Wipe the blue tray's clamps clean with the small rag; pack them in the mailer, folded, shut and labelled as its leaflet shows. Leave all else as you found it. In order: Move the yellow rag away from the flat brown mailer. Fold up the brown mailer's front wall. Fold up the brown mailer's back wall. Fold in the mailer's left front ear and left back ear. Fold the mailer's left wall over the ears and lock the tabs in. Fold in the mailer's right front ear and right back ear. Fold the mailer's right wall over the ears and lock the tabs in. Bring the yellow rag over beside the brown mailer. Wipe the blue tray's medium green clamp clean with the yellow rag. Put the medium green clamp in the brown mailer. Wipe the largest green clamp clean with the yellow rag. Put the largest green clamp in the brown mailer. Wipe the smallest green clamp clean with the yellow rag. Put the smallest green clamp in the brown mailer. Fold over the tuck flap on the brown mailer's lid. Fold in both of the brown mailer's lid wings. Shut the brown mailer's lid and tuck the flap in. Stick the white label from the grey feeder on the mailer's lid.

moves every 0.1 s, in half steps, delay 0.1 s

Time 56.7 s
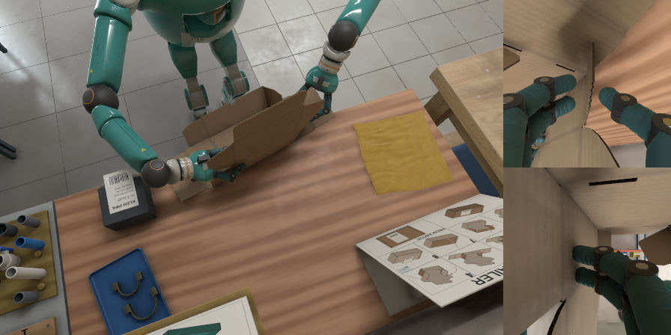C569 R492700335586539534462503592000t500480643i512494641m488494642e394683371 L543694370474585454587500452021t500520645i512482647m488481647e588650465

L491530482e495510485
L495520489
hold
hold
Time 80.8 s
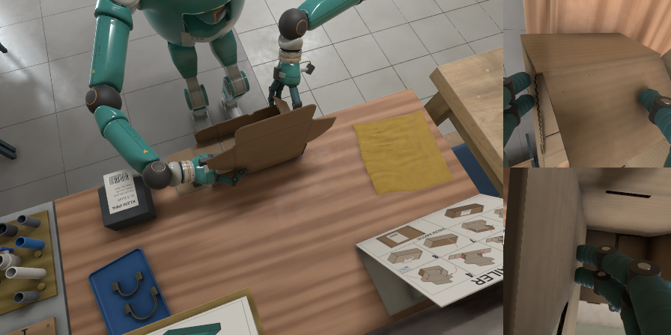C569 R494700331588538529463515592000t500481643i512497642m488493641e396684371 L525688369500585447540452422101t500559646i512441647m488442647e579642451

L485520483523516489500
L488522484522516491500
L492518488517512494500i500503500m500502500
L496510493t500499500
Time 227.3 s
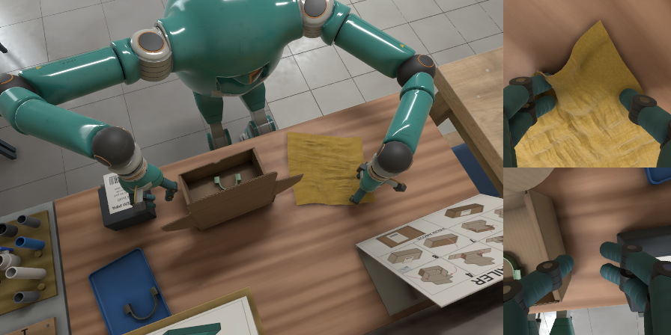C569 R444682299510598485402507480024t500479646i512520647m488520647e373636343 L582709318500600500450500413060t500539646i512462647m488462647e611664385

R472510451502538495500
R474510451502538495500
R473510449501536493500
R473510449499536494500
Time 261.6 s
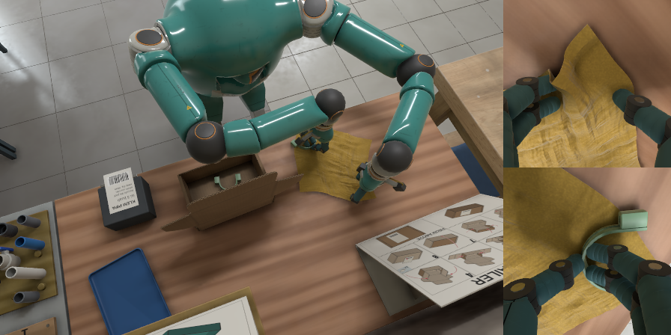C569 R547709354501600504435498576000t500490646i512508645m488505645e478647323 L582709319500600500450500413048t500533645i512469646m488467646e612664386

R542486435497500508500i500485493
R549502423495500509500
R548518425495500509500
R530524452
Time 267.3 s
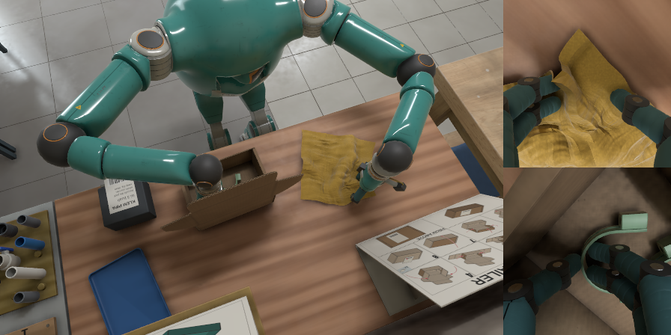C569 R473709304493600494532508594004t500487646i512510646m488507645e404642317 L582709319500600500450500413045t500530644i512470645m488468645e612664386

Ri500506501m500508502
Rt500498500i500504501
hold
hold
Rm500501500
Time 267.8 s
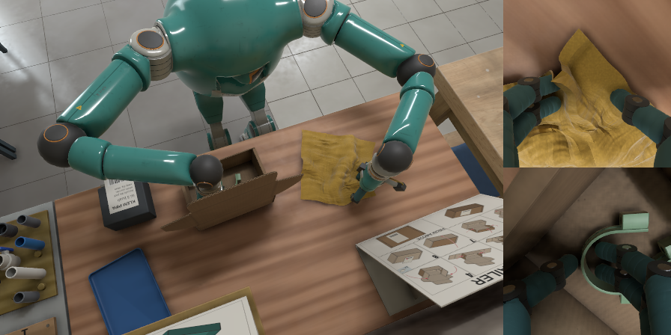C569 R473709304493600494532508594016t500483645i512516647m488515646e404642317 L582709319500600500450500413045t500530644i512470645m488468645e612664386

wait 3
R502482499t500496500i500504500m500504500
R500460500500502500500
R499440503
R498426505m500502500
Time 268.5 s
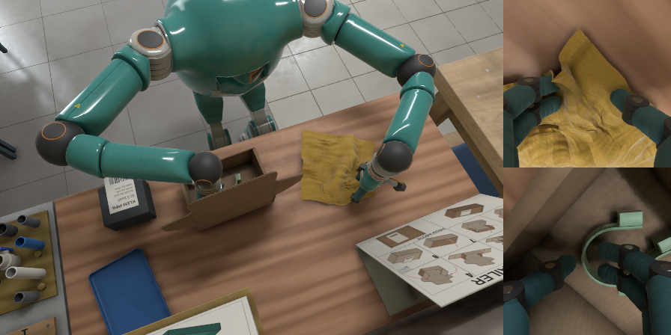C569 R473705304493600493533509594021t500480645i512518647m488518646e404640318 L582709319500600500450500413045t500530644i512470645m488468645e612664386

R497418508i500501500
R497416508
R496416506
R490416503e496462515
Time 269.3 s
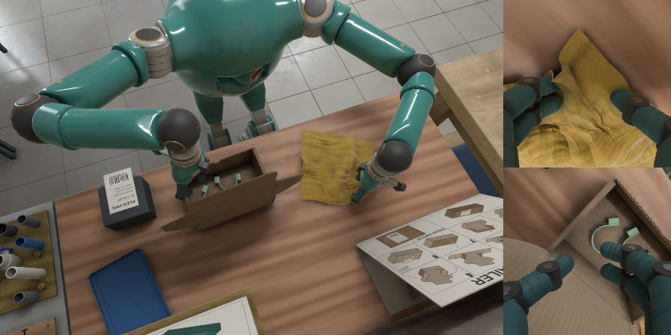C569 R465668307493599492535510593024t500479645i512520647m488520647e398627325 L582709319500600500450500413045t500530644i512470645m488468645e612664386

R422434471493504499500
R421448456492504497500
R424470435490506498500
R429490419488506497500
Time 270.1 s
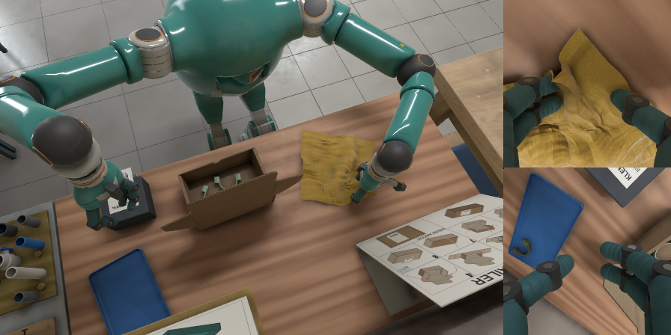C569 R432653283498598478543521588024t500479645i512520647m488520647e382630336 L582709319500600500450500413045t500530644i512470645m488468645e612664386

R458540405489506496500e497508499
R472550407489506496500
R489560414489504496500
R502572421490504498500
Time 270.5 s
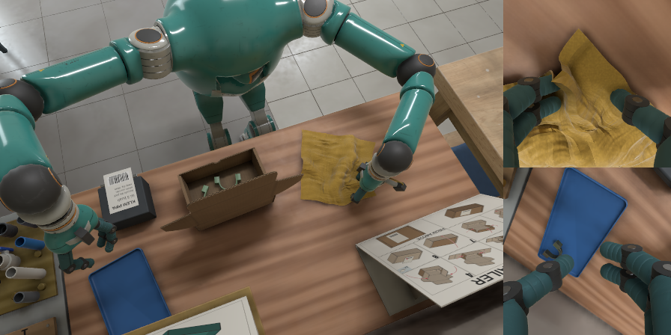C569 R422661263500596471548526584024t500479645i512520647m488520647e381632336 L582709319500600500450500413045t500530644i512470645m488468645e612664386

R513580427493504499500
R522582431495504498500
R526582434495502498500
R525580437495502498500
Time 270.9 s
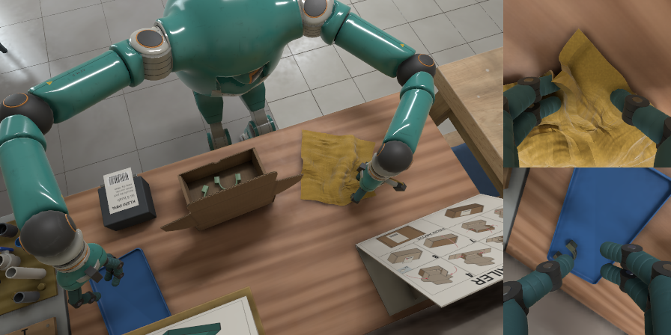C569 R423677247501594466551529581024t500479645i512520647m488520647e386637330 L582709319500600500450500413045t500530644i512470645m488468645e612664386

R523572438495502498500e538520468
R524560439
R526546439
R525538441
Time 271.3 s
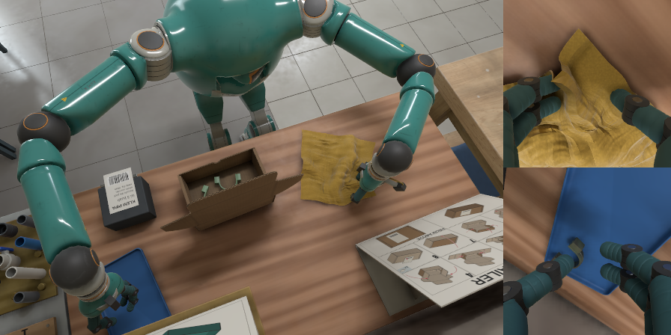C569 R428692234501593463552531580024t500479645i512520647m488520647e394642322 L582709319500600500450500413045t500530644i512470645m488468645e612664386

R520530450
R516522463
R509512478
hold
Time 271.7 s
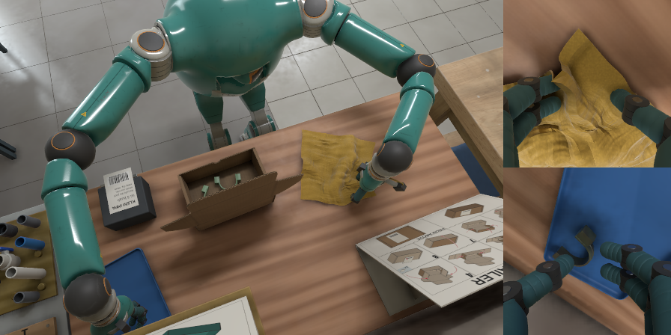C569 R432699224502593463552531580024t500479645i512520647m488520647e407647315 L582709319500600500450500413045t500530644i512470645m488468645e612664386

R503502496
hold
R503504496
R508514489498502501500
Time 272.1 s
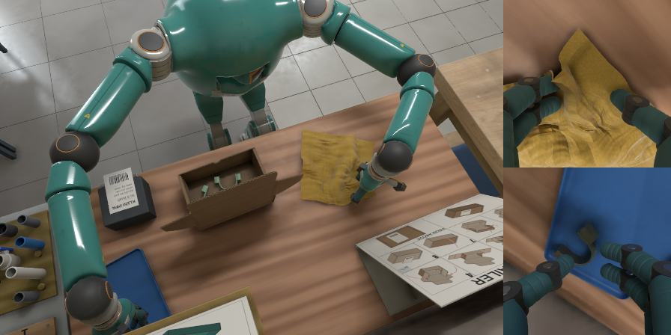C569 R432699223502593463552531580024t500479645i512520647m488520647e408647315 L582709319500600500450500413045t500530644i512470645m488468645e612664386

R514526482
R514534482
R510534484
R507530488
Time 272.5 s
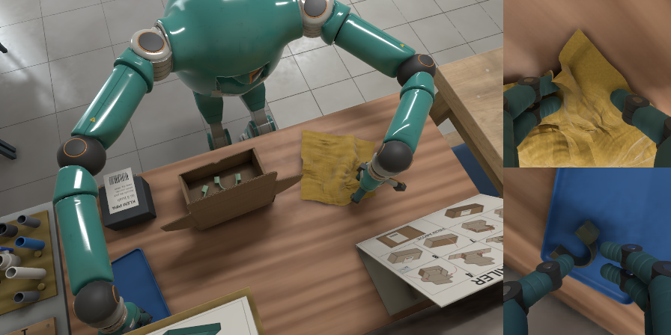C569 R434704221501593462553532579024t500479645i512520647m488520647e411650313 L582709319500600500450500413045t500530644i512470645m488468645e612664386

R505526491
R502516495
hold
hold
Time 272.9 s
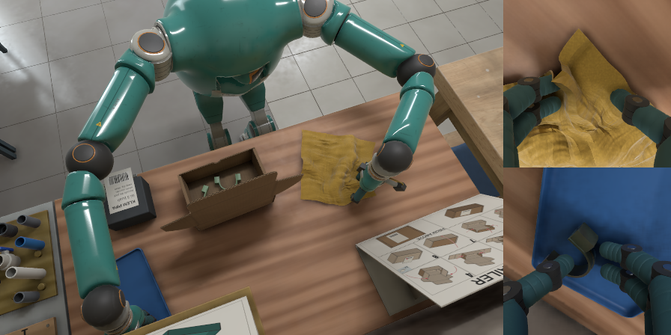C569 R434708219501593462553532579024t500479645i512519646m488520647e414652313 L582709319500600500450500413045t500530644i512470645m488468645e612664386

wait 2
R501506497
Ri500501500
hold
Ri500502501
hold
Rt500504500i500498501m500496500
Rt500505500i500496501m500495500
Rt500505500i500496500m500495500
Rt500505500i500495500m500495500
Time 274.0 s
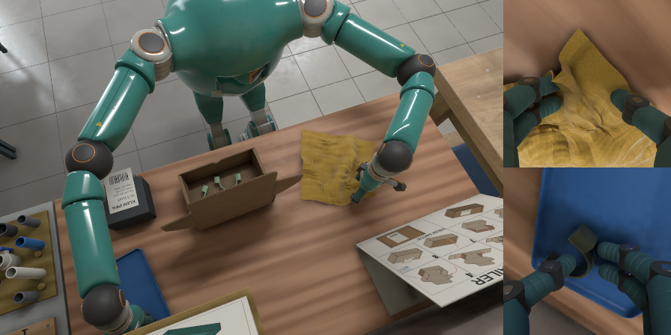C569 R434709219501593462553532579016t500483645i512516647m488517647e413652313 L582709319500600500450500413045t500530644i512470645m488468645e612664386

Rt500505500i500495500m500495500
Rt500505500m500495500
Rt500505500i500495500m500495500
Rt500505500i500495500m500495500
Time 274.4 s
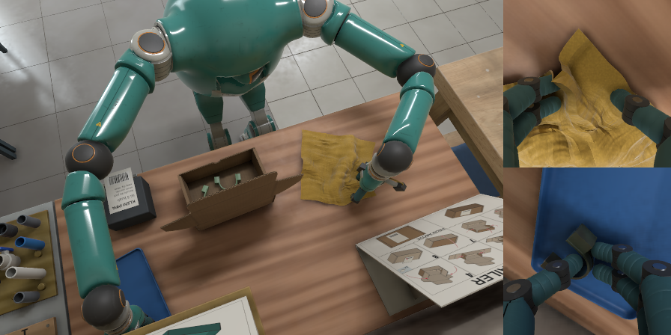C569 R434709219501593462553532579007t500488645i512511647m488512647e413652313 L582709319500600500450500413045t500530644i512470645m488468645e612664386

Rt500505500i500495500m500495500
Rt500503499i500498499m500497499
Rt500509495i500493496m500493496
Rt500515491i500489494m500489494
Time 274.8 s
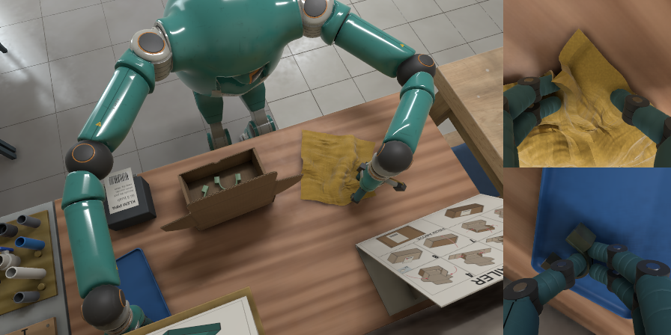C569 R434709219501593462553532579001t500491646i512508647m488509647e413652313 L582709319500600500450500413045t500530644i512470645m488468645e612664386

Rt500516491i500488494m500488494
Ri500488494m500488494
Ri500488495
Rt500513494i500489496m500489495
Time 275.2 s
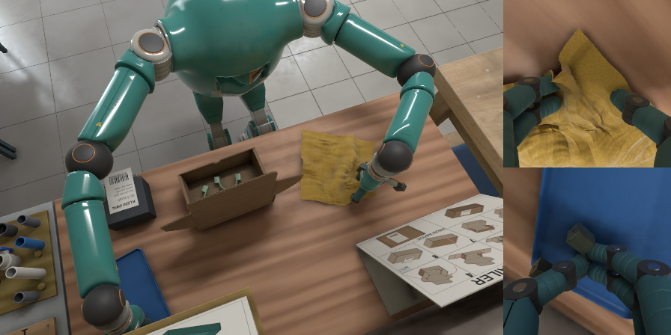C569 R434709219501593462553532579000t500494644i512507645m488507646e413652313 L582709319500600500450500413045t500530644i512470645m488468645e612664386

hold
R503500496
R502484499
R499468507
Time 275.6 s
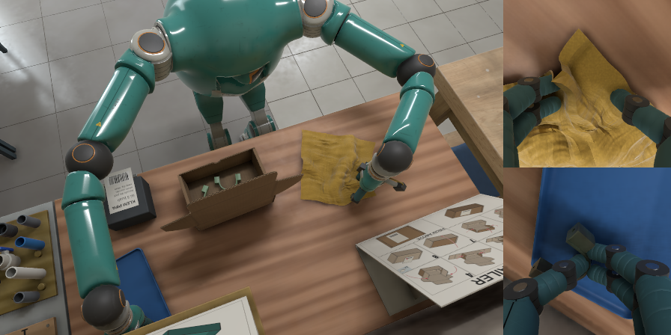C569 R434709219501593462553532579000t500493644i512506646m488507646e414652313 L582709319500600500450500413045t500530644i512470645m488468645e612664386

R491456527
R482454549502500499500
R477456562t500514493i500489495m500488495
R478460573
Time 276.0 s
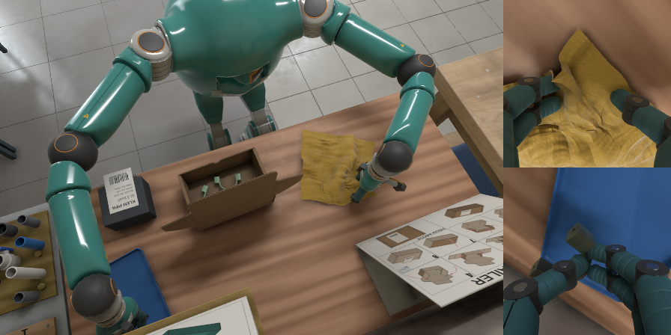C569 R432700225501592462553532579000t500493644i512506646m488507646e404647316 L582709319500600500450500413045t500530644i512470645m488468645e612664386

R480466583502500499500t500516491i500487493m500486494
R485470592504500498500t500518489i500485492m500485492
R492474597t500519489m500484492
R496478602505500497500
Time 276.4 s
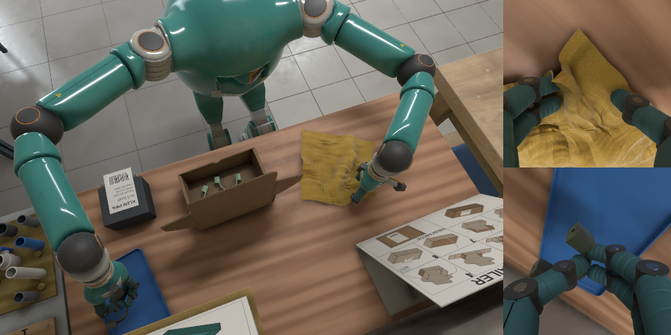C569 R427690247502593462553531579000t500494644i512506646m488507646e383640331 L582709319500600500450500413045t500530644i512470645m488468645e612664386

R496480602i500485492
R496480602505498497500
R496480602508498498500
R499478603
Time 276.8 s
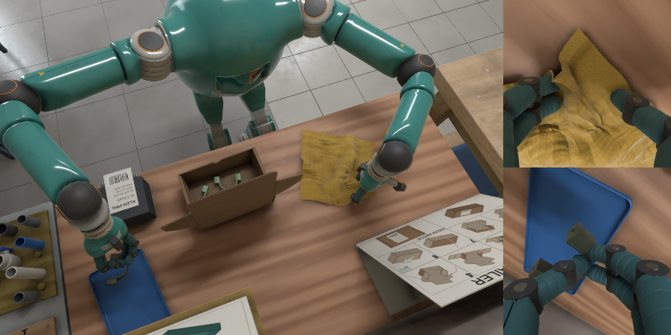C569 R426686267503593464553529579000t500494644i512506646m488507646e374637342 L582709319500600500450500413045t500530644i512470645m488468645e612664386

R507480601505498497500
R515482599507498496500
R533484595507498496500
R553486590507500496500
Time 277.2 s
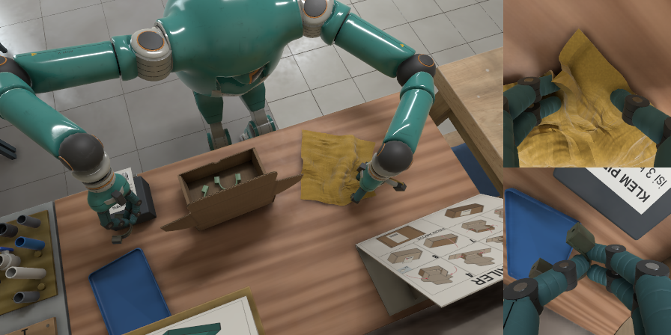C569 R427681290505594467553525581000t500494644i512506646m488507646e366635354 L582709319500600500450500413045t500530644i512470645m488468645e612664386

R570490579509500496500
R581496570509498496500
R587498564509498496500
R589498564507498496500t500516491i500487493m500486493e547490437
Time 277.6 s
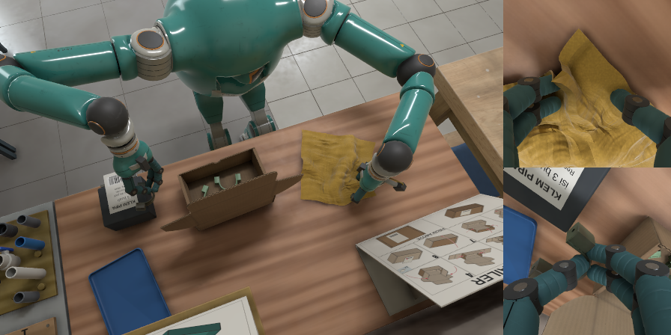C569 R441679309508595471554521582000t500494644i512506646m488507646e368634352 L582709319500600500450500413045t500530644i512470645m488468645e612664386

R591498563507498496500t500513493i500489495m500488494e557482434
R591496563507498496500t500512494i500490495m500489495e568476434
R588498562509498496500t500513493i500489495m500488494
R581498556507500496500t500513494i500490495m500489495
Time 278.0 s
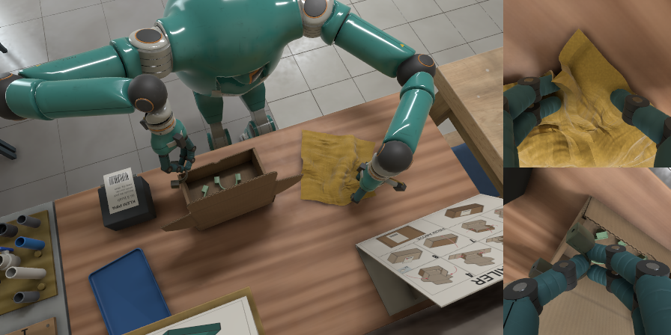C569 R460678323510596475553516583000t500493644i512506646m488507646e380631337 L582709319500600500450500413045t500530644i512470645m488468645e612664386

R551500535505500497500t500515492i500488494m500487494
Rt500513493i500489495m500488494
Rt500513494i500490495m500489495
R502502495
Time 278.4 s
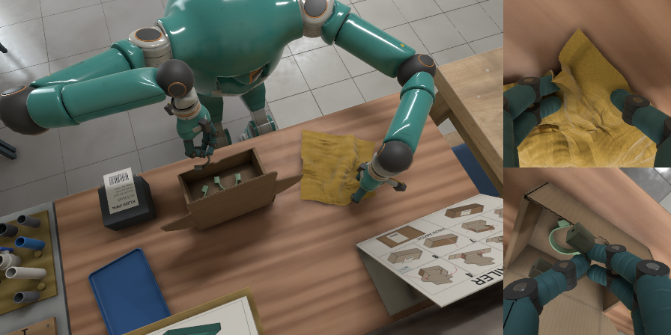C569 R471677331512597479553512584000t500493644i512506646m488507646e391628329 L582709319500600500450500413045t500530644i512470645m488468645e612664386

R509502500
R539502525502498499500
R571500550506498499500
R588500562506498499500e609470458
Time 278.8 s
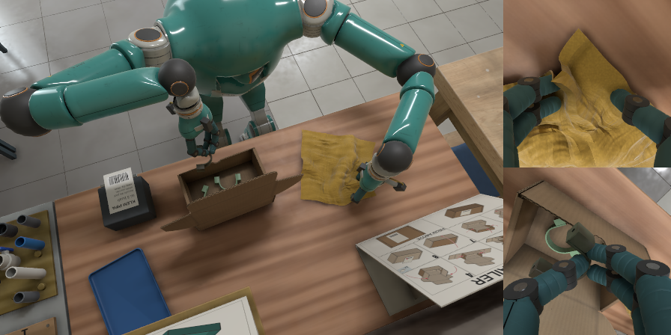C569 R476677335513597480553511584000t500493644i512506646m488507646e401626324 L582709319500600500450500413045t500530644i512470645m488468645e612664386

R591500563505500497500e614468469
R589500559506500495500e614472482
R591500554507498496500
R597504539507498496500
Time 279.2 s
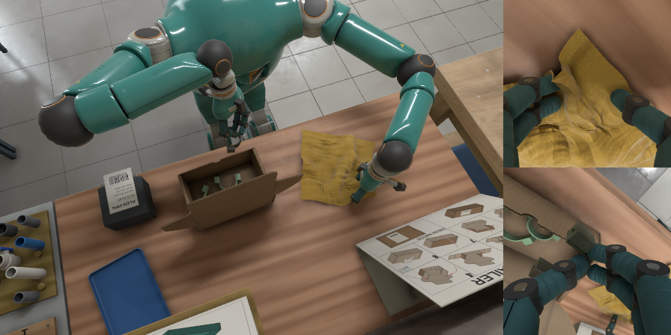C569 R493677348515597483552506585000t500493644i512506646m488507646e420621319 L582709319500600500450500413045t500530644i512470645m488468645e612664386

R600508522507500496500
R599514503505500496500t500514493i500489495m500488494
R599516488505498496500t500516491i500487494m500486493
R597518475t500518490i500485493m500484492
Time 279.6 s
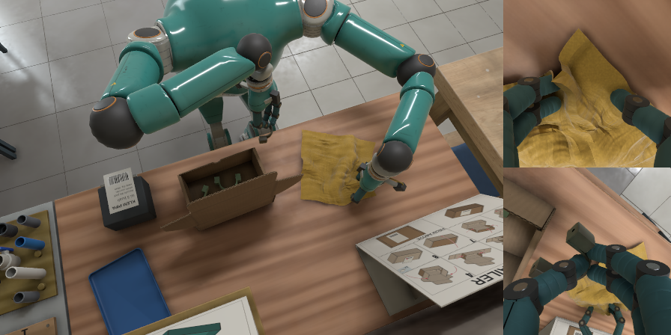C569 R514678354517598488552502585000t500493644i512506646m488507646e443621318 L582709319500600500450500413045t500530644i512470645m488468645e612664386

R595520467503500496500t500519489i500485492
R596520464503500496500e563516511
R596520464
R594520465503498496500
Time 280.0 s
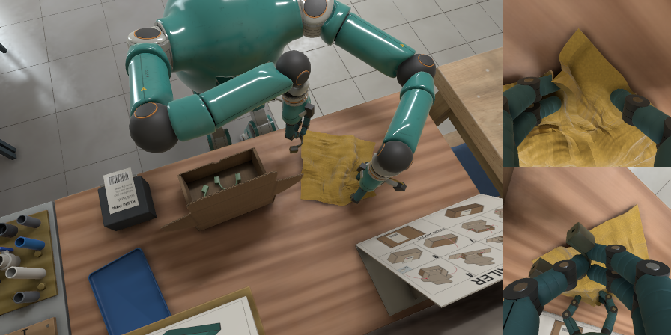C569 R535683348519598491552498586000t500494644i512506645m488507646e458625320 L582709319500600500450500413045t500530644i512470645m488468645e612664386

R592522466
R588526466503500496500
R581532470
R556544477
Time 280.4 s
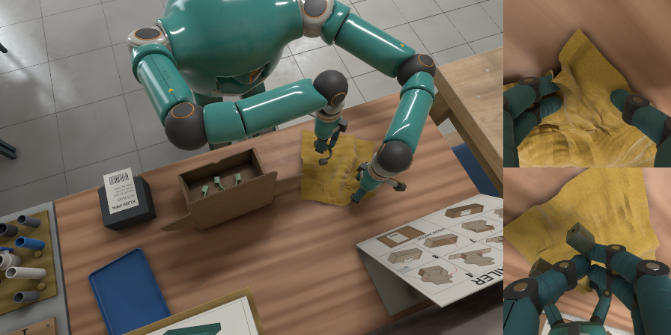C569 R555687341520598493551496586000t500494644i512506645m488507646e472631323 L582709319500600500450500413045t500530644i512470645m488468645e612664386

R531556487
R514562491502500499500t500516492i500487494m500485493
R505562496t500512494i500490495m500488494
R501554497
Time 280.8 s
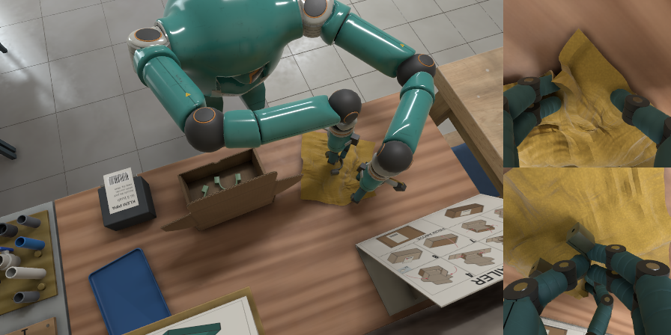C569 R563700338520598494551495586000t500494644i512506646m488507646e479640325 L582709319500600500450500413045t500530644i512470645m488468645e612664386

R501542497
R501524497
R501510497500500500500
hold
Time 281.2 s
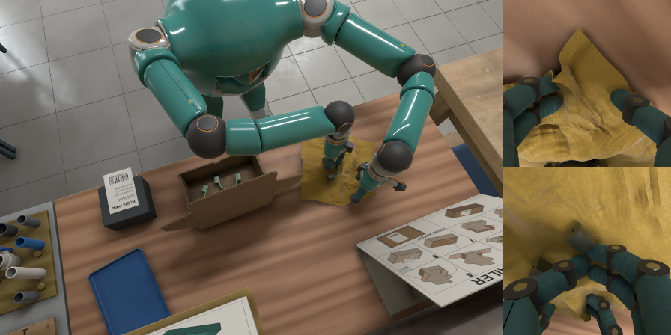C569 R563707338521598494551495586000t500494644i512506646m488507646e479643324 L582709319500600500450500413045t500530644i512470645m488468645e612664386

hold
hold
hold
R504500498
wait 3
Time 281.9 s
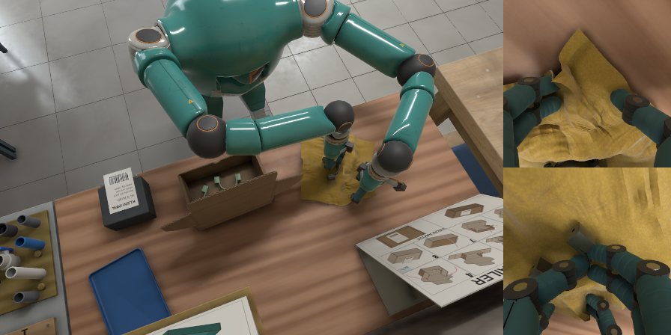C569 R563707338521598494551495586000t500494644i512506646m488507646e479643324 L582709319500600500450500413045t500530644i512470645m488468645e612664386

R503506496502500513500
R503512496504500522500
R503518496503500516500
R496522500
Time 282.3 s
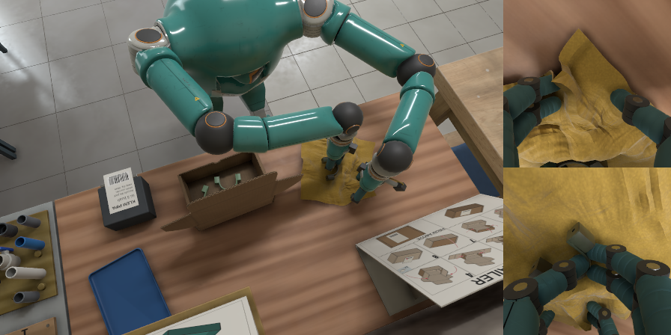C569 R563708338511599495551498586000t500494644i512506646m488507646e483644327 L582709319500600500450500413045t500530644i512470645m488468645e612664386

R471516523
R444508545t500513494i500489495m500487494
R432508557t500514493i500487494m500485493
R435506554503500501500t500516491i500485492m500483491
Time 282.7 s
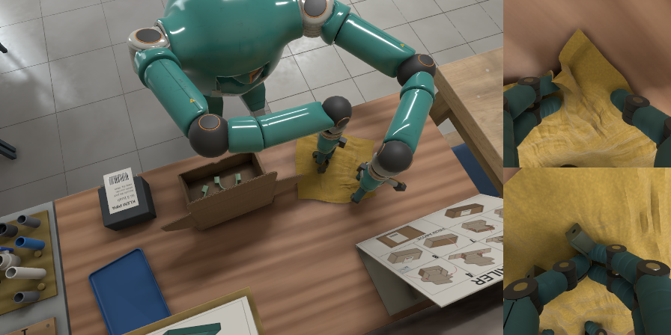C569 R555710345511599495552499586000t500494644i512506646m488507646e480643325 L582709319500600500450500413045t500530644i512470645m488468645e612664386

R460494533505500502500t500517490i500484492m500482491
R495482503507500501500
R533478473509498500500t500515492i500486493m500484492
R558486450509498500500t500511495i500490495m500488494
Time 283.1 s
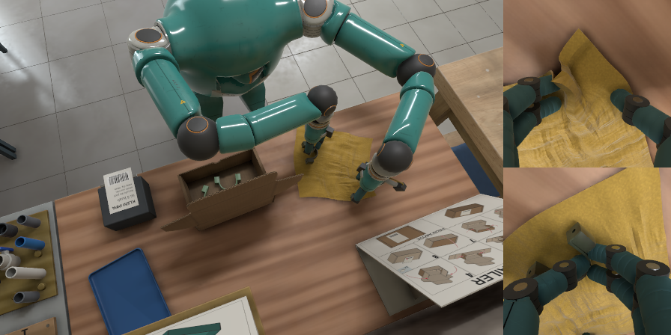C569 R549707350511599498551496586000t500494644i512506646m488507646e475641322 L582709319500600500450500413045t500530644i512470645m488468645e612664386

R567504441511498499500
R563518442509498500500
R540524463504498500500t500514493i500488494m500486493
R511522490t500516491i500486493m500484492
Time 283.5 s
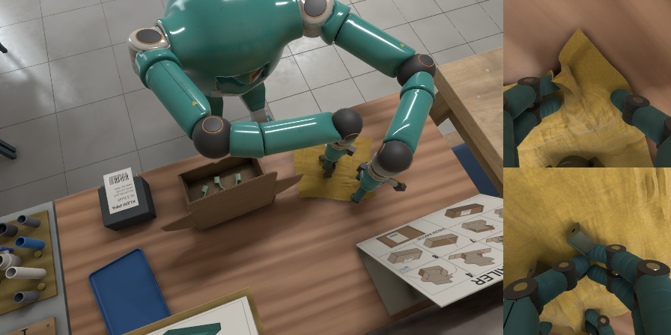C569 R563709338511599505550490586000t500494644i512506646m488507646e483647326 L582709319500600500450500413045t500530644i512470645m488468645e612664386

R475516521t500515493i500487494m500485493
R446508544t500511495i500490495m500488494
R430508557t500513494i500488494m500486493
R431508556t500515492i500486493m500484492e458480478
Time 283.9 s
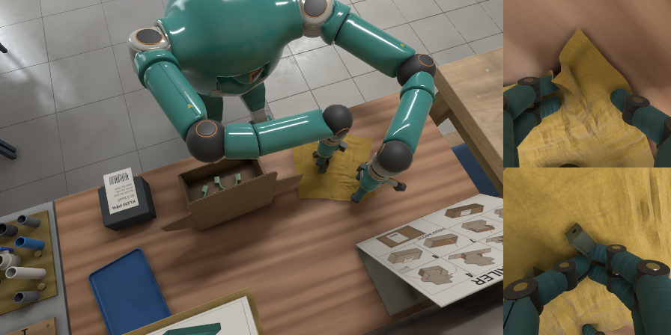C569 R555710345512599504550490586000t500494644i512506646m488507646e478646323 L582709319500600500450500413045t500530644i512470645m488468645e612664386

R456508537503500501500t500519489i500484492
hold
hold
hold
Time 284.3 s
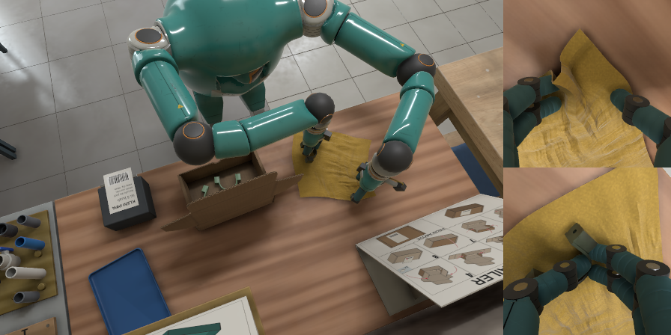C569 R548710352512599505550490586000t500495643i512506646m488507646e472643320 L582709319500600500450500413045t500530644i512470645m488468645e612664386

hold
R495494504504502498500
R496482506506506495500
R521478483509510491500t500516491i500486493m500485493
R551486458511510490500t500512494i500490495m500489495
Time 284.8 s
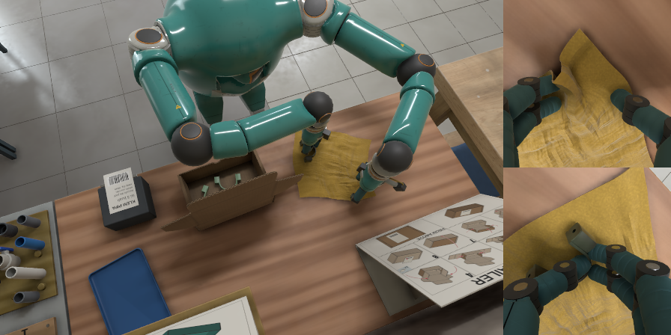C569 R547708353514599507551487585000t500495643i512506646m488507646e471643319 L582709319500600500450500413045t500530644i512470645m488468645e612664386

R565504446513512489500
R563518447510512488500
R539524466505506493500t500514493i500489495m500488495
R511524490t500516491i500487494m500486494
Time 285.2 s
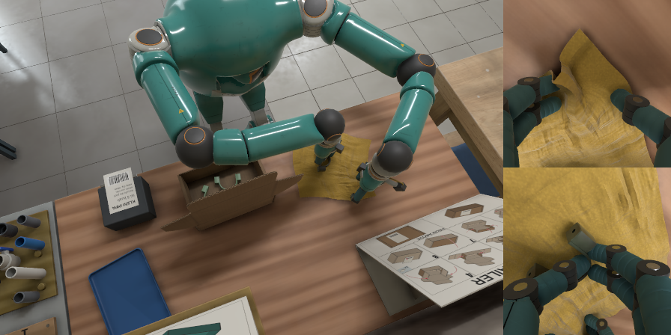C569 R560708342523596514557475578000t500494644i512506646m488507646e474649320 L582709319500600500450500413045t500530644i512470645m488468645e612664386

R475516521t500515492i500488494m500487494
R445508542t500512494i500489495m500488495
R430508552t500514492i500488494m500486493
R433506550t500516491i500486493m500484492
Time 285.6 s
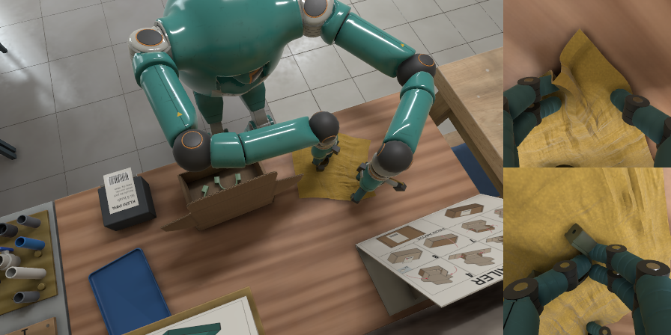C569 R555710346524596513557475578000t500495643i512507646m488508646e470648318 L582709319500600500450500413045t500530644i512470645m488468645e612664386

R460494533503500501500t500518490i500484492m500482491
R495480503
R530478474502500499500t500516492i500486493m500484493
R556486455t500512494i500489495m500488495
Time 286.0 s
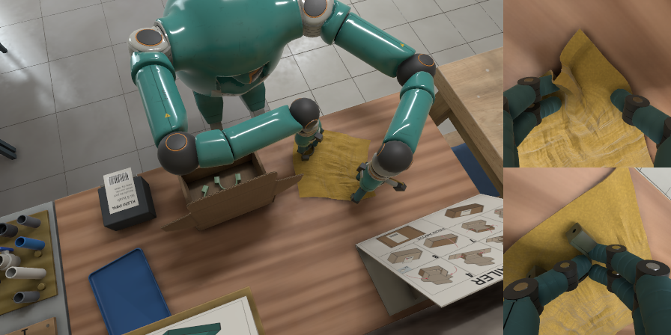C569 R546708353525596514557474578000t500495643i512506646m488508646e464646316 L582709319500600500450500413045t500530644i512470645m488468645e612664386

R566504448501500497500
R564516449
R540524467t500514492i500488494m500486493
R509524491t500517491i500486493m500484492
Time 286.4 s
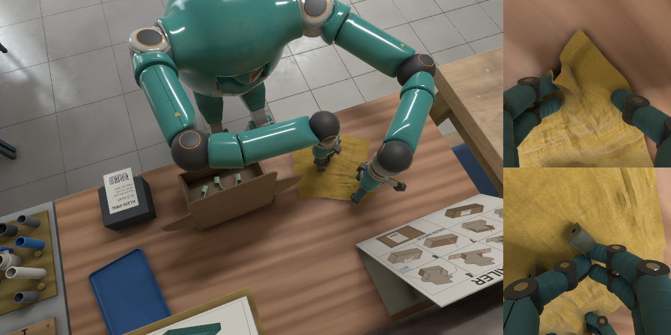C569 R559707343526595514557473578000t500495644i512507646m488508646e471649319 L582709319500600500450500413045t500530644i512470645m488468645e612664386

R474516519t500515492i500487494m500485493
R445508542t500512494i500489495m500488494
R432508551t500514492i500488494m500486493
R435506549t500516491i500486493m500484492
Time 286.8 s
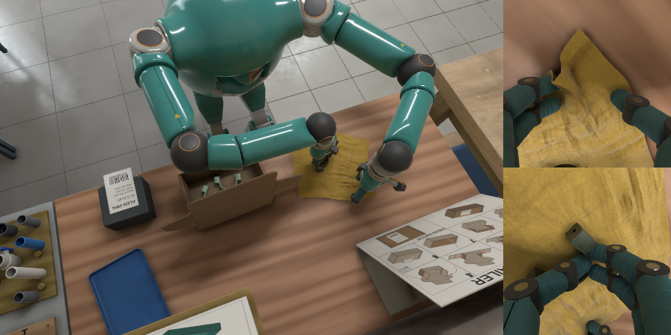C569 R555710347527595514556473578000t500495644i512507646m488508646e468649317 L582709319500600500450500413045t500530644i512470645m488468645e612664386

R461494530t500518490i500484492m500482492e479478494
R495480503502500504500m500482491e499478503
R530476474503498505500t500516491i500486493m500484492
R556486455503498505500t500512494i500489495m500488494
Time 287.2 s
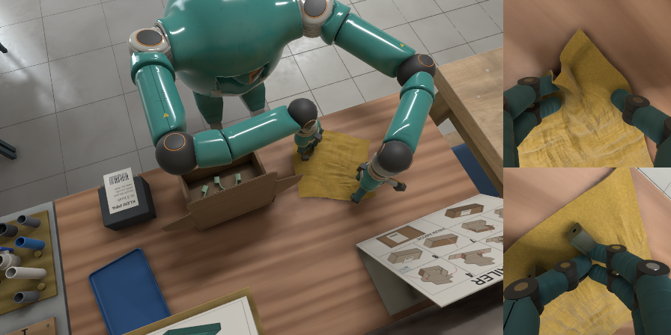C569 R546708353526596514557473578000t500495643i512507646m488508646e463646316 L582709319500600500450500413045t500531644i512470645m488468645e612664386

R568504447503498505500
R564516449503500505500
R540524467t500513493m500487494
R511526490t500512494
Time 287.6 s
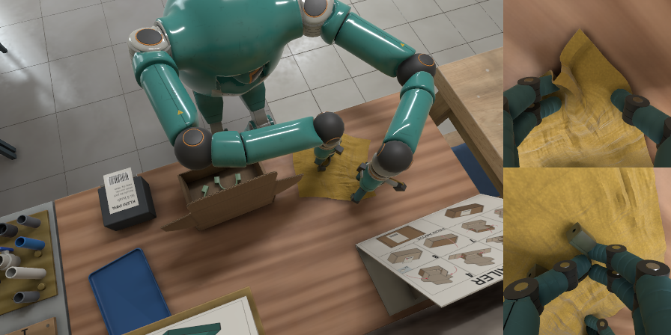C569 R559707343522596516557474578000t500495644i512507646m488508646e473648320 L582709319500600500450500413045t500530644i512470645m488468645e611663386

R474516519498500501500
R446508540
R432508551t500514493i500487494m500485493
R433508550t500516491i500485493m500484492
